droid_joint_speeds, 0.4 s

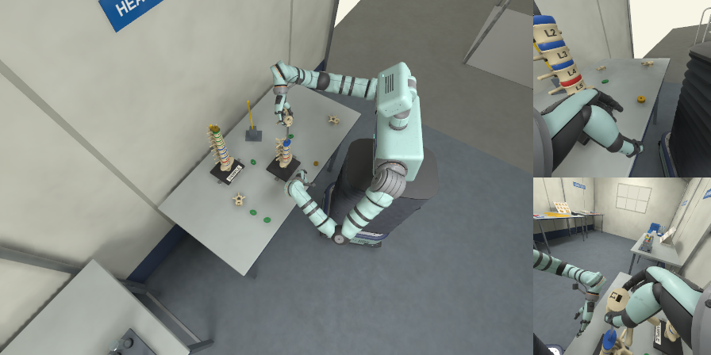R joints 93 29 -27 70 140 -114 47, 516 24 1120, -51 24 -82, 42 91 1, 25, tips 12 13 104, 12 63 105, 6 38 53. L joints 31 39 -20 108 119 -100 19, 387 117 794, -52 -25 -82, -42 91 -1, 41, tips 13 -3 104, 13 -76 106, 5 -36 62. Torso joints 178. Base. Camera 426 785 2056, 12 -45 -89, -98 -19 -4

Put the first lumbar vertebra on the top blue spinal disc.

[-0.06, -0.01, 0.00, 0.05, -0.05, 0.03, -0.03, 0.88, 0.000, 0.000, 0.000, 0.000, 0.000, 0.000, 0.000, 0.000, 0.000, 0.00, 0.00, 0.00, 0.00, 0.00, 0.00, 0.00, 0.50, 0.000, 0.000, 0.000, 0.000, 0.000, 0.000, 0.000, 0.000, 0.000, 0.000, 0.000, 0.000, 0.000]
